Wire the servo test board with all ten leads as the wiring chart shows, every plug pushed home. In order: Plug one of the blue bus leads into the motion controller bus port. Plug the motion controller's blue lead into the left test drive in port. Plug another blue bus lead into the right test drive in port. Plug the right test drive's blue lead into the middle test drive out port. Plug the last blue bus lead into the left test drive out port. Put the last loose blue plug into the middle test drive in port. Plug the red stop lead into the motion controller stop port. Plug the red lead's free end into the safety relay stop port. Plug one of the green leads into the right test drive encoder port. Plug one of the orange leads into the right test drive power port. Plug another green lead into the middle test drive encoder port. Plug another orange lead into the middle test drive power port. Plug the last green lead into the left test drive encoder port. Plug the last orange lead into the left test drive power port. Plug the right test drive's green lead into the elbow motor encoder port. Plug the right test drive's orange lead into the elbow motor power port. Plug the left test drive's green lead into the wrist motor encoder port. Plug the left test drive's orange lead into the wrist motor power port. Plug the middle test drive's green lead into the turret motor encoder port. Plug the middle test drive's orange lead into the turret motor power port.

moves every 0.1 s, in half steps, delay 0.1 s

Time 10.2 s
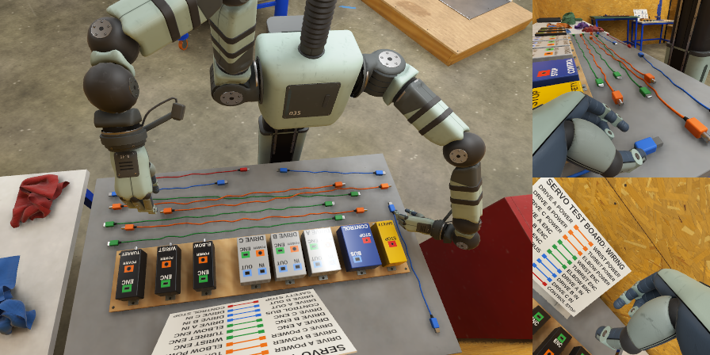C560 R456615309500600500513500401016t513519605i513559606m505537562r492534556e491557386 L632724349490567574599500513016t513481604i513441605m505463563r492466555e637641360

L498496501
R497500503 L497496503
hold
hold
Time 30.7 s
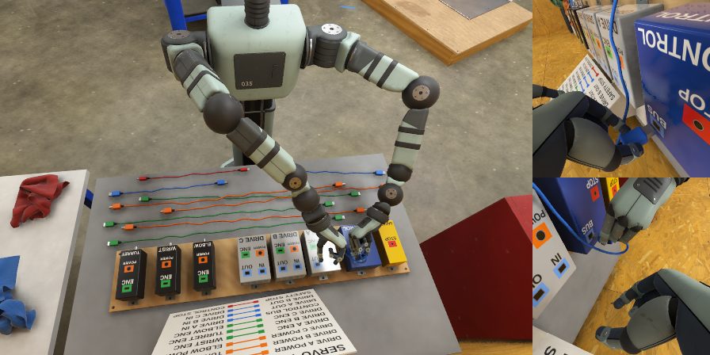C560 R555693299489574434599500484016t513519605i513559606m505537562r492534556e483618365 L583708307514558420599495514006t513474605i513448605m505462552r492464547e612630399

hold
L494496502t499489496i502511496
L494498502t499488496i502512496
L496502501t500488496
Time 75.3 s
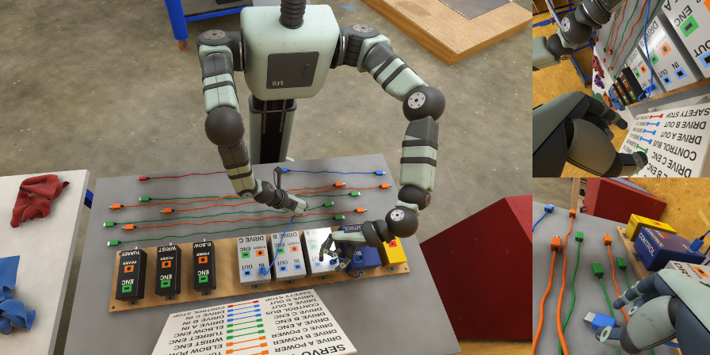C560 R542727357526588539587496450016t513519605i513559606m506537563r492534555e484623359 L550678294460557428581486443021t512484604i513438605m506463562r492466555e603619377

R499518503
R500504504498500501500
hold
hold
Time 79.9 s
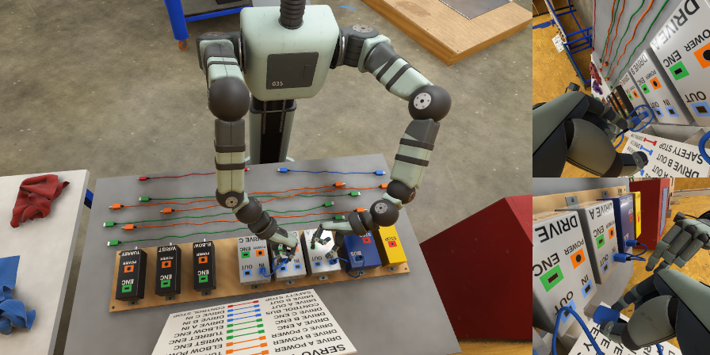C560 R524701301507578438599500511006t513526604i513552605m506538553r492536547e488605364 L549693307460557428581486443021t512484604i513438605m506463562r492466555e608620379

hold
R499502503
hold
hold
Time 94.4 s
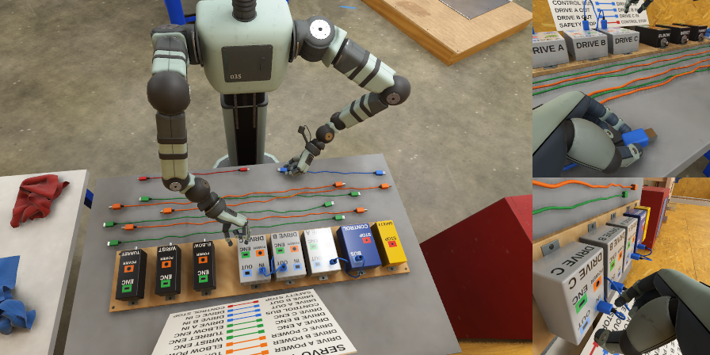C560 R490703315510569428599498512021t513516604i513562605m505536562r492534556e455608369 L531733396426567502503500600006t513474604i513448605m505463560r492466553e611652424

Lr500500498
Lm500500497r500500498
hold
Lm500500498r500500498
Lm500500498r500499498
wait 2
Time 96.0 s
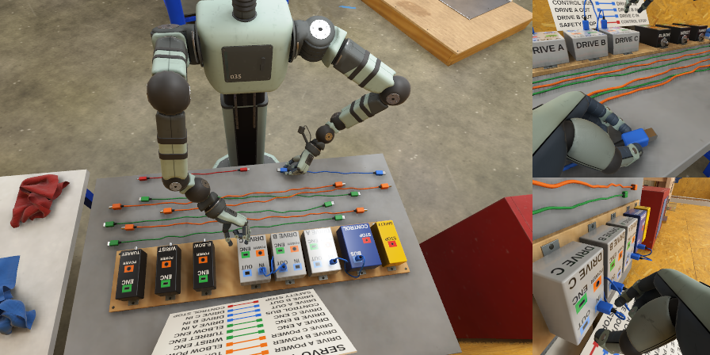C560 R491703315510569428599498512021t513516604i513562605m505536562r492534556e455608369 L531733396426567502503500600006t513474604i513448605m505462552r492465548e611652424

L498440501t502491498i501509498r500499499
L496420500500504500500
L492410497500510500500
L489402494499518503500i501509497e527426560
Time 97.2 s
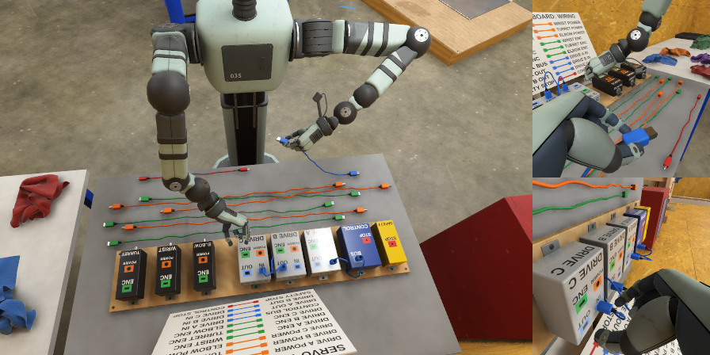C560 R490703315510569428599498512021t513516604i513562605m505536562r492534556e455608368 L528680393432567531542501591007t514474604i513448605m505462552r491464547e620625447

L480404482499536498500
L475408473500538500500
L467416465500538500500
L460424457500540500500
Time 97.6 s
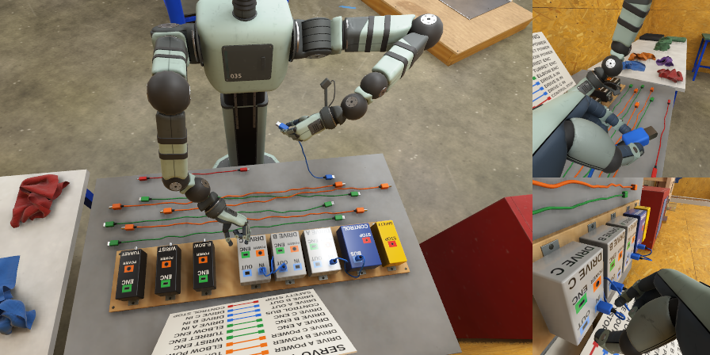C560 R491703315510569428599498512021t513516604i513562605m505536562r492534556e455608368 L525660389443567547563500578007t514474604i513448605m505462552r491464547e616610436

L454436453498540501500
L452450452495542498500
L453472456492540495500t499491497
L468512474484526493500
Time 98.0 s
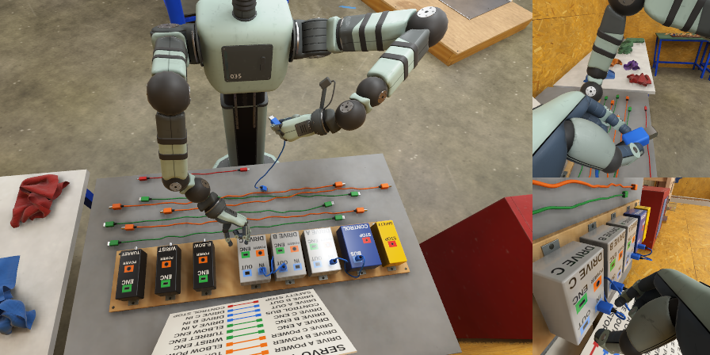C560 R490703314510569428599498512021t513516604i513562605m505536562r492534556e455607368 L516645379460568561584500555007t514474604i513448605m505462552r491464547e603596417

L486552492479514491500
L502572495472508489500
L512572487467506487500
L520566469465506486500
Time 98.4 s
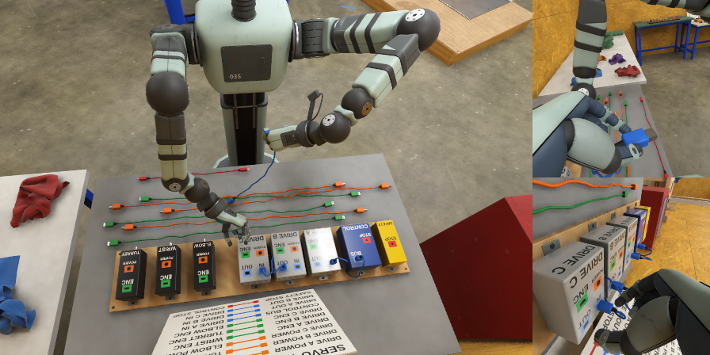C560 R490703315510569428599498512021t513516604i513562605m505536562r492534556e455607368 L512654375474579556591501541006t512474604i513448605m505462552r491464547e594592408

L526558451462506485500
L530550439462506485500
L533544436462508485500
R507496502 L536542437460508485500
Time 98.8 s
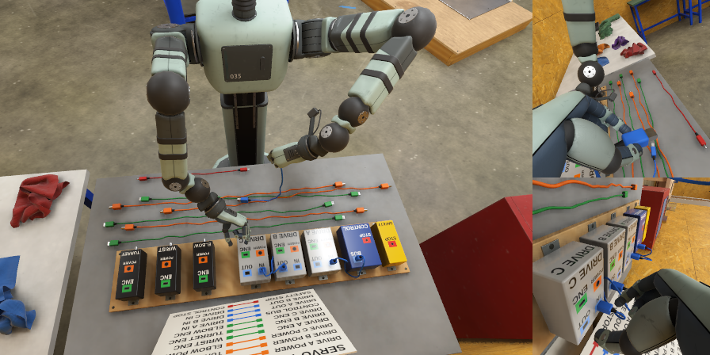C560 R490703314510569428599498512021t513516604i513562605m505536562r492534556e455607368 L518667364485593534593501536006t512474604i513448605m505462552r491464547e589590405

R517490500501498497500 L536540437460508485500
R527486498503496497500 L538538436463508486500t502491498
R533484496502496495500 L537538434462508489500
R539482496502494495500 L539538434462508489500
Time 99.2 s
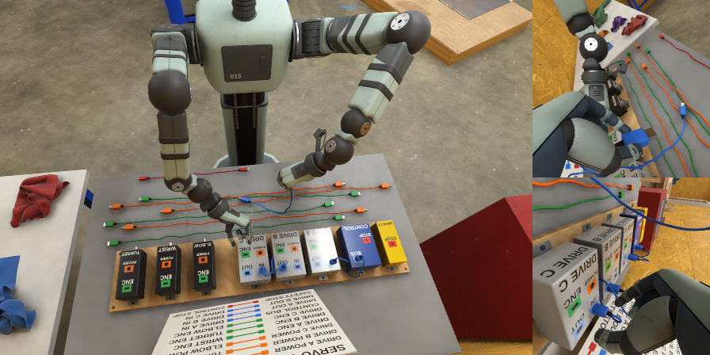C560 R494701314512569429599497513021t513516604i513562605m505536562r492534556e456607369 L526676349497600507596501530006t513474604i513448605m505462552r491464547e585590401

R545480494504494494500 L539538434462506489500
R547478495504494494500 L539536434462506489500
R547478495504494494500 L539534434462508491500
R547478495504492494500 L539532434462508491500
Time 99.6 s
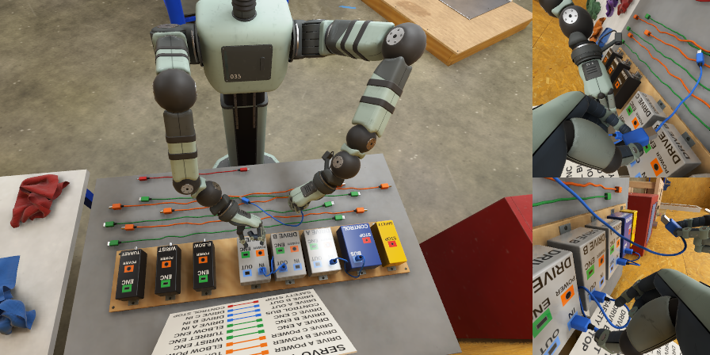C560 R503698312517571431598492517021t513516604i513562605m505536562r492534556e459606370 L535685333504598479597501524006t513474604i513448605m505462552r491464547e584595397

R545480495504494494500 L541532433462508491500e505550481
R543480494504494494500 L540534431462508491500
R536482495502494495500 L540534431462506491500
R529484497 L534538438465506492500
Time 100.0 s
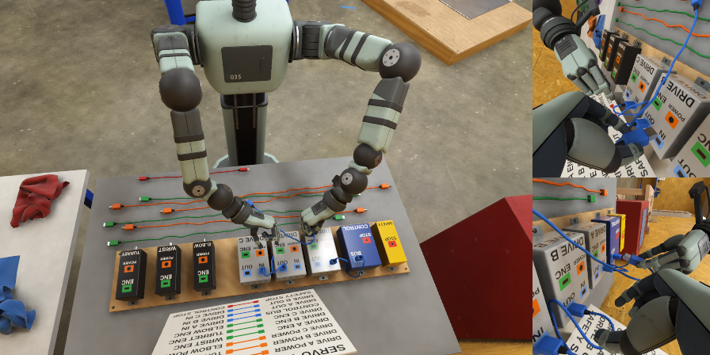C560 R514694311523572435597488521021t513516604i513562605m505536562r492534556e462607370 L544692317507588453599501517006t513474604i513448605m505462552r491464547e585605393

R522490500501498497500 L526546449472506494500
R511492500501498497500 L516550464479504495500
R503496501 L505546479487502499500
L499528492493502498500
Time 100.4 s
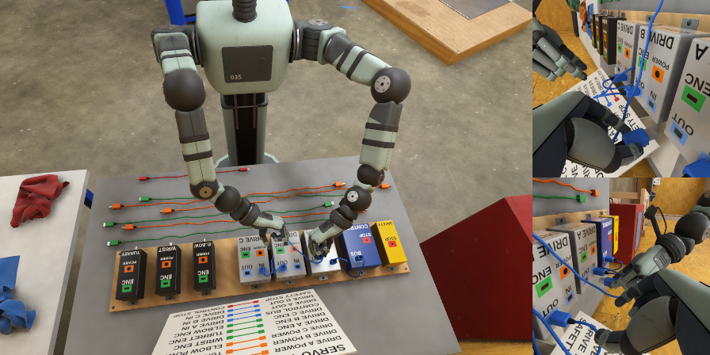C560 R519691310526572436596486524021t513516604i513562605m505536562r492534556e463607371 L550701304509576436599500513006t513474604i513448605m505462552r491464547e584618389

L498510501
hold
hold
hold
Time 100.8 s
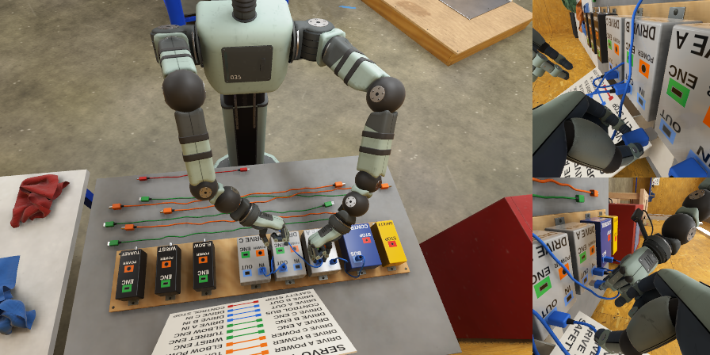C560 R519691310527572436596486524021t513516604i513562605m505536562r492534556e463607371 L550705303509574433599499512006t514474604i513448605m505462552r491464547e583622388

hold
L501508504497498499500
L504516505
L504512505497498499500
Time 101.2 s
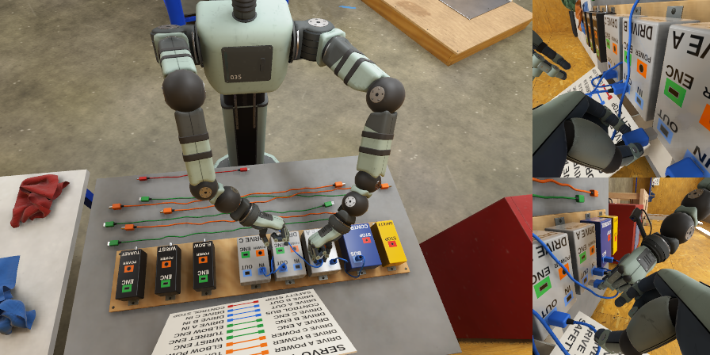C560 R519691310527572436596486524021t513516604i513562605m505536562r492534556e463608371 L550707303509574433599499513006t514474604i513448605m505462552r491464547e583622388

hold
Lt500491497
hold
hold
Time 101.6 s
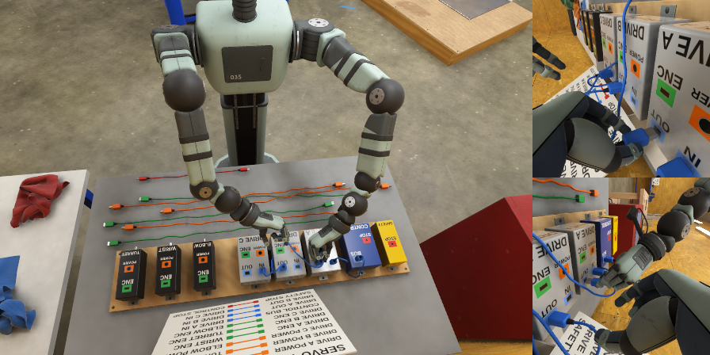C560 R519691310527572436596486524021t513516604i513562605m505536562r492534556e463608371 L551708303510573432599499514006t513474604i513448605m505462552r491464547e584624388

hold
hold
L497496503
hold
hold
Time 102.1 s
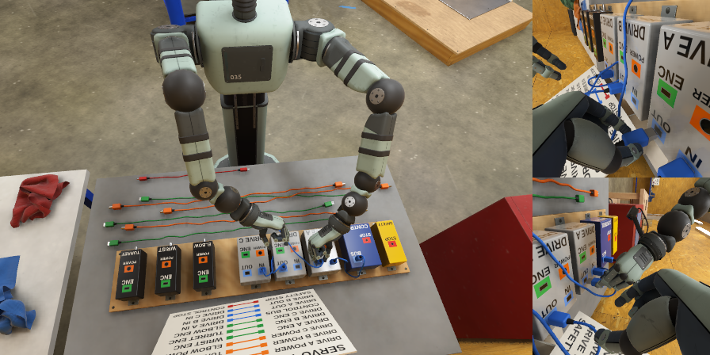C560 R519691310527572436596486524021t513516604i513562605m505536562r492534556e463608371 L551708303510573432599499514006t513474604i513448605m505462552r491464547e584624388

hold
Lt501489497i502510497
L497500503i502511497
L497504503t501488497i502512496
L497508503
L499510503
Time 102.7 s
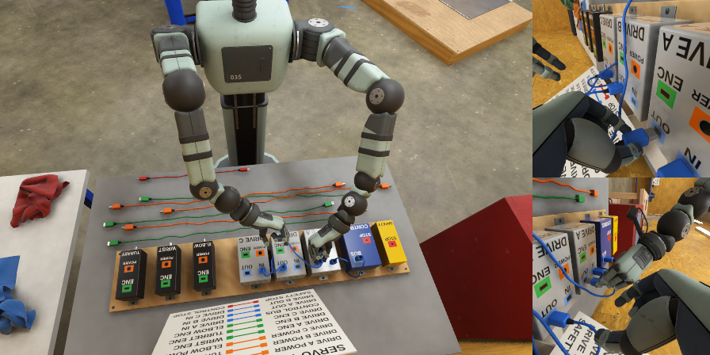C560 R519691310527572436596486524021t513516604i513562605m505536562r492534556e463608371 L551708303510573432599499514006t513474604i513448605m505462552r491464547e583624388

L499510503
hold
hold
hold
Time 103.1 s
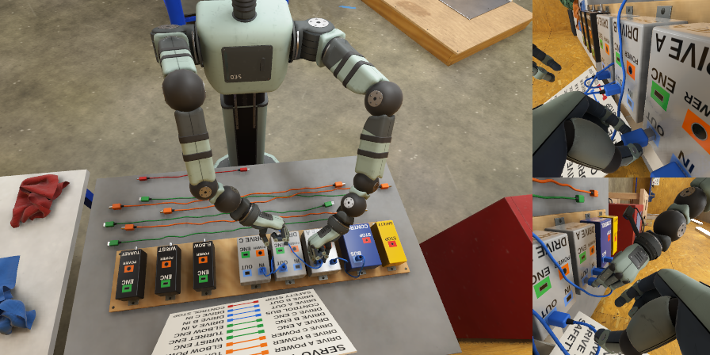C560 R519691310527572436596486524021t513516604i513562605m505536562r492534556e463608371 L551710303510573432599499514006t512474604i513448605m505462552r491464547e583625387

hold
L501510504t502485495i502515495m500500501
L506516504t504473488i505525487m500500502r500501501
L508520505502500499500t505465481i507533480m500500501
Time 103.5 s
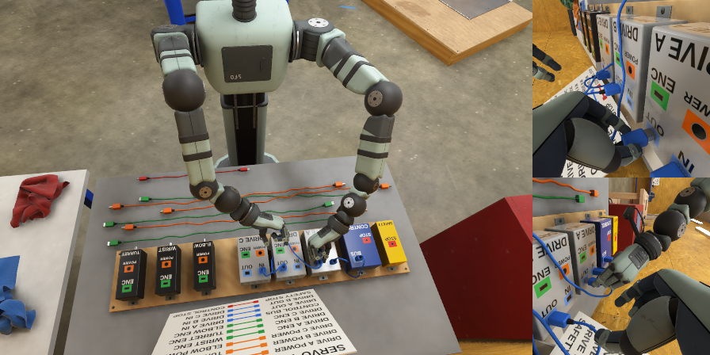C560 R519691310527572436596486524021t513516604i513562605m505536562r492534556e463608371 L551710303510573432599499514006t512474604i513448605m505462552r491464547e583626387

L511520506t506466482
Lt506466482i508534480r500499500
L510516505r500499499
hold
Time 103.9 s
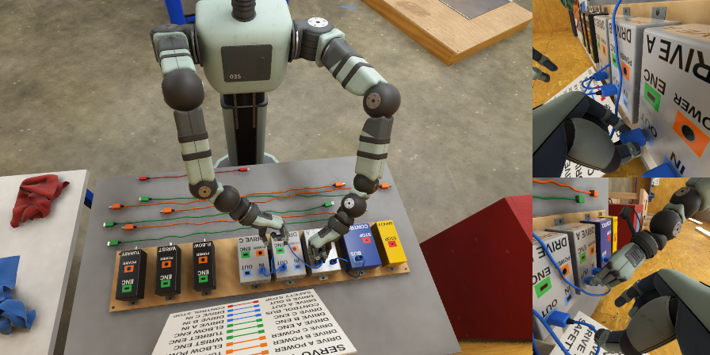C560 R519691310527572436596485524021t513516604i513562605m505536562r492534556e463608371 L551711303509572432599500513004t512472604i513448605m506462553r492464548e583628387

L510516503504498499500
hold
L508516505
hold
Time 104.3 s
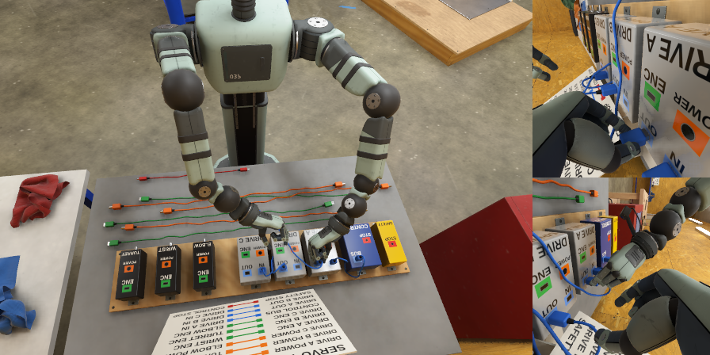C560 R519691310527572436596485524021t513516604i513562605m505536562r492534556e463608371 L551711303509573432599500513004t512471604i513448605m506462553r492464547e583628387

L513520506
L516526507
L518530508
L520534507
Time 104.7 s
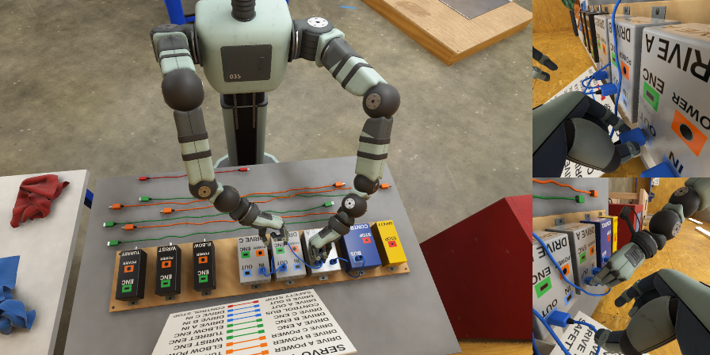C560 R519691310527572436596485524021t513516604i513562605m505536562r492534556e463608371 L552712303509572431599501513004t511471603i513447605m506462553r492464547e584628387

L521534505
L522536507
L520534507
hold
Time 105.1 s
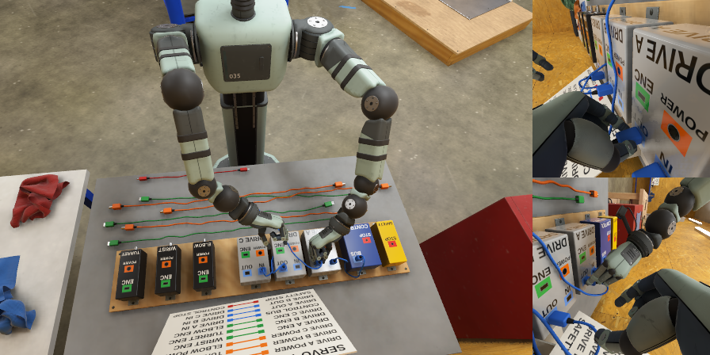C560 R518691310527572436596485524021t513516604i513562605m505536562r492534556e463608371 L552714304508572431599501513002t509467602i512444606m506462553r492464547e584631387

hold
hold
L510520505t506479489i506532486
L503510503t502492497i502512497
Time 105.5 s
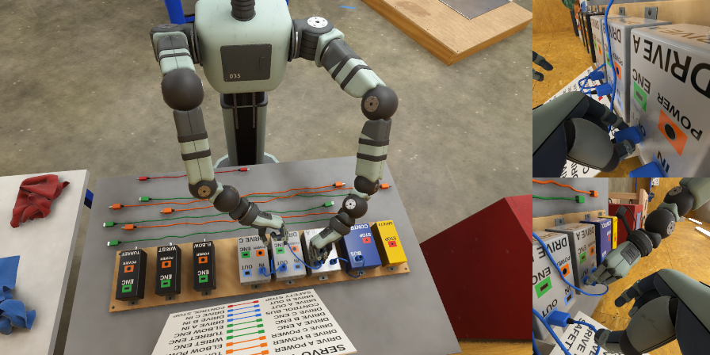C560 R519691310527572436596485524021t513516604i513562605m505536562r492534556e463608370 L553714304508572431599501513001t509466602i512443606m506462553r492464547e584631388

L496502501t500501500i500499500
L491494499
L489490500i500499500
L489488500t500500499i500499500
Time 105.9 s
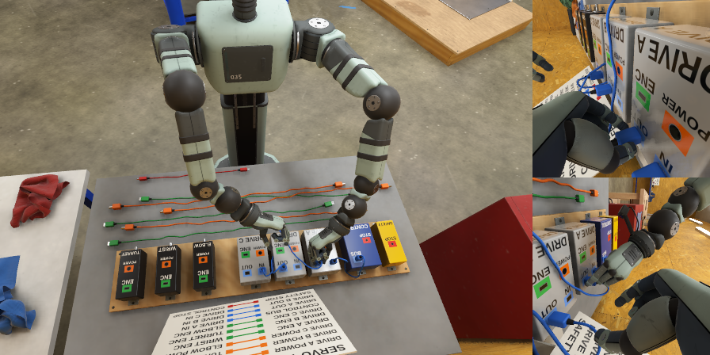C560 R519691310527572436596486524021t513516604i513562605m505536562r492534556e463608371 L552713303510574433599499514005t509469602i512441606m506462553r492464547e583629387

L490488502t500501500i500497500
Lt500508501i500495500m500501503r500501502
Lt502512501i500495499m500501506r500502505
Lt503513501i500498500m500501506r500502506
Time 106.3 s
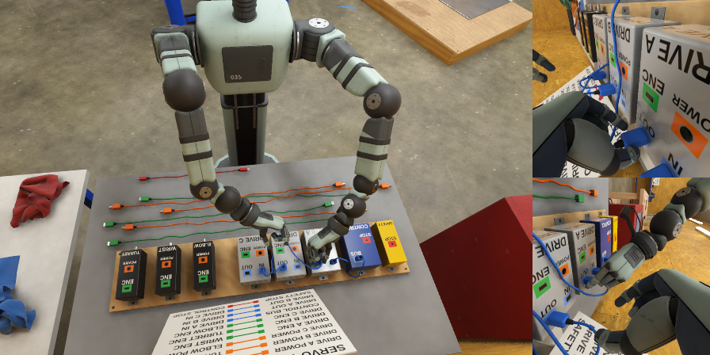C560 R519691310527572436596486524021t513516604i513562605m505536562r492534556e463607371 L551712303510573433599499514013t509475603i512438606m506463555r492464548e583627387

Lt503508501i500501500m500500505r500502505
Lt502502501m500500504r500501504
hold
Lr500500502
hold
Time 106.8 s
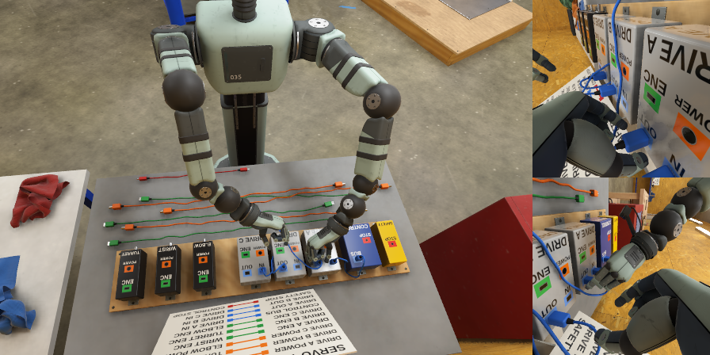C560 R519691310527572436596486524021t513516604i513562605m505536562r492534556e463608371 L551712303510573433599499514021t512484605i512438606m506463562r492467555e583627387

hold
L499500503
hold
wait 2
R490492491501508502500 L493476522e514480509
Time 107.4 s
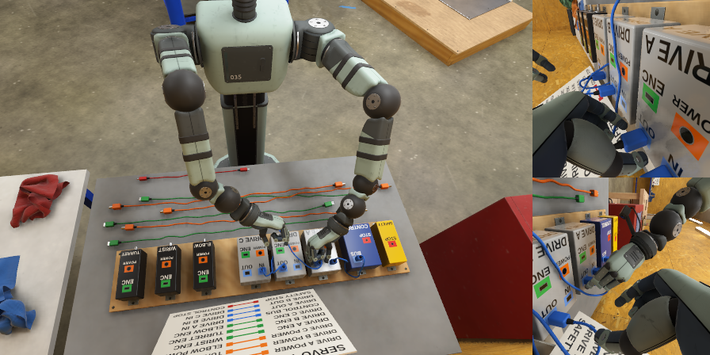C560 R519691310527572436596486524021t513516604i513562605m505536562r492534556e463608371 L551712303510573433599499514021t512484605i512438606m506463562r492466555e583627387

R483484477500518506500 L489456543503498501500
R478476466500526511500 L470448556519494505500
R473472457501530513500e498478507 L450458560538490509500
R468472450501532513500e491482504 L433474554554486513500
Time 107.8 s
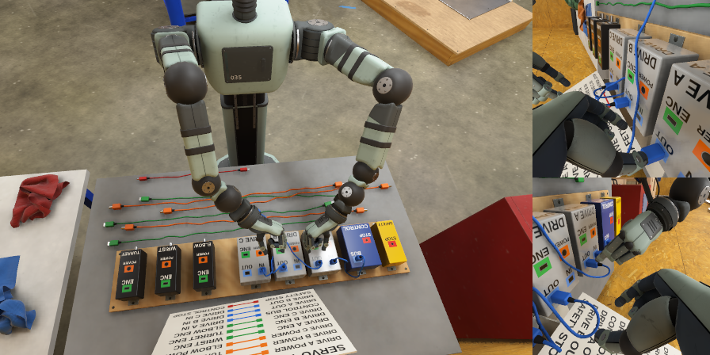C560 R516688304513573433599491510021t513516604i513562605m505536562r492534556e464604372 L547704312510580440599500516021t513484605i512438606m506463562r492466555e586617390

R467472448502534512500 L424492546566484515500t500498500i500503500
R475478456502528510500 L420504543568484517500t500495499i501506499
R482482469501522508500 L419508546567484519500t501483496i502518495m500500498r500500498
R490488485500512504500 L419518550568484521500t500497499i500504499m499500500r500499500
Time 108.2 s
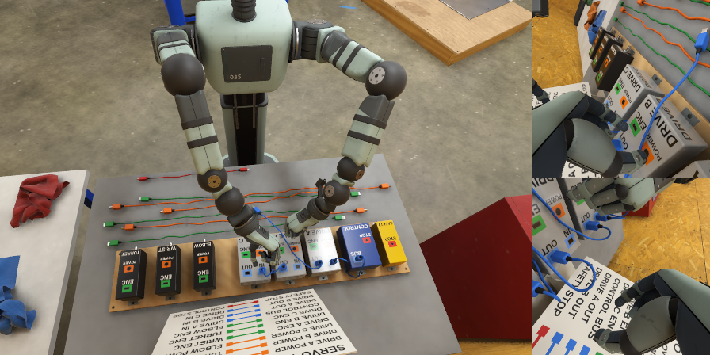C560 R509683293493575434599499488021t513516604i513562605m505536562r492534556e464600374 L531704324504599484596501529016t513481604i513442605m506463562r492466555e579611387

L419526550564484522500t500502501i500496501m500500501r500500501
L419538550563482525500r500500501
L429548544558484523500
L456558530543488518500t500502500
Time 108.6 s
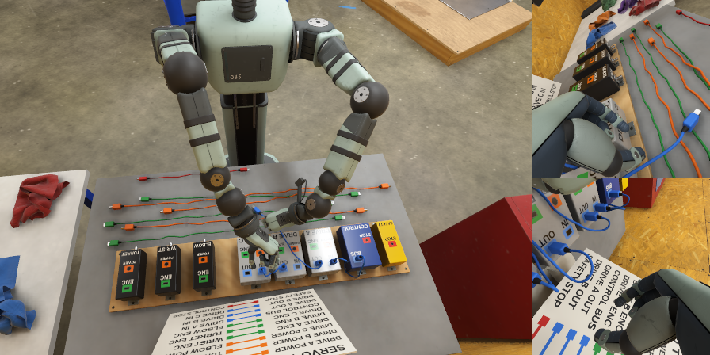C560 R508682292490574434599500484021t513516604i513562605m505536562r492534556e465600374 L513711336486594530591501541014t513479604i513442605m505463563r492466556e572622382

L482560513527492513500
L496538506514496508500
L499512503
hold
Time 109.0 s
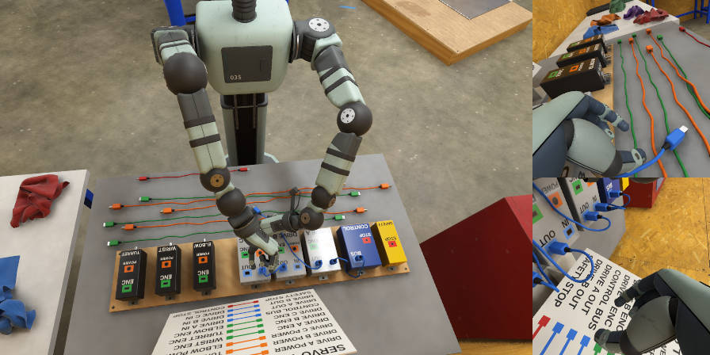C560 R508682292490574434599500484021t513516604i513562605m505536562r492534556e465600374 L509720339476585547589500546016t513481604i513441605m506463563r492466555e567637381

hold
L499476503
L499452503
L501430502
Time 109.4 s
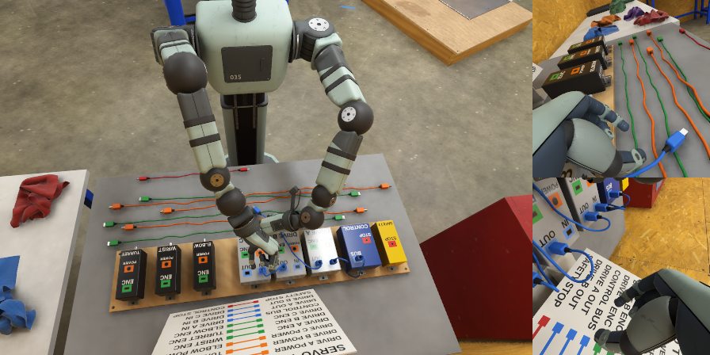C560 R508682292490574434599500484021t513516604i513562605m505536562r492534556e465600375 L509717339476586546589500546016t513481604i513441605m506463563r492466555e568636381

L499422503
L499430503
R497498503 L497448503e513478506
L499470503e508496503
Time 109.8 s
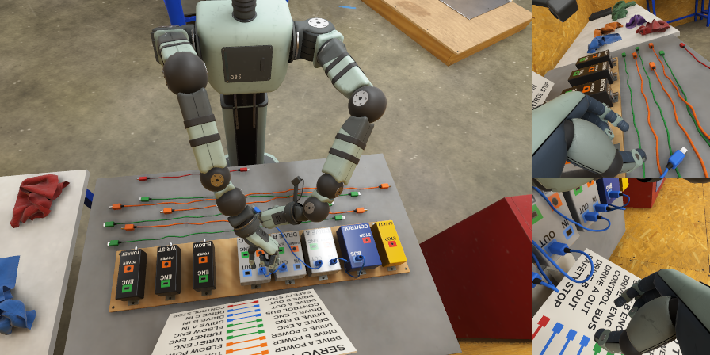C560 R508682292490574434599500484021t513516604i513562605m505536562r492534556e465600374 L509702339477586546589500546016t513481604i513441605m506463563r492466555e571625382

hold
hold
hold
B500499500
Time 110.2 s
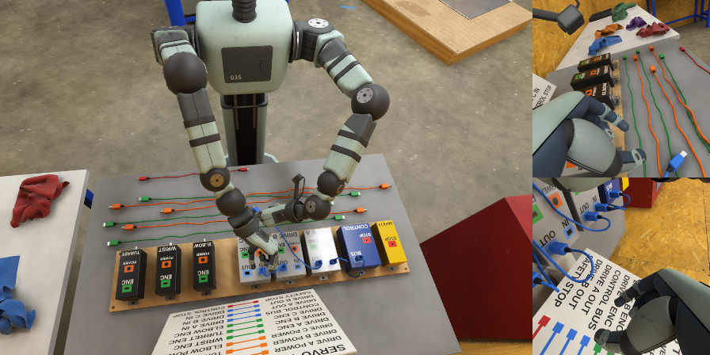C560 R508682292490574434599500484021t513516604i513562605m505536562r492534556e465600375 L509700339477586546589500545016t513481604i513441605m506463563r492466555e573624383

B504491500
B511478500
B518465501
B520458500
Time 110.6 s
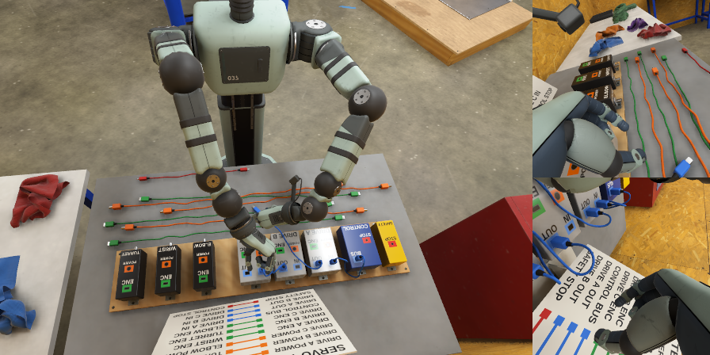C560 R504681290489574434599500485021t513516604i513562605m505536562r492534556e461600372 L505700336476586546589501546016t513481604i513441605m506463563r492466555e569624380

B519460500
B514471500
B507486500
hold
